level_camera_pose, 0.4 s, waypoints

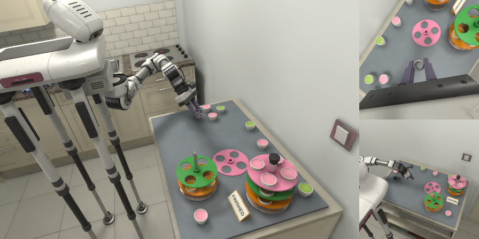R 20 592 879, 46 84 -28, -52 0 -85, 24. Base. Camera 808, -7 58 81, 99 11 0
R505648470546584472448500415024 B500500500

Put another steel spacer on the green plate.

R502638434546584471448500415000
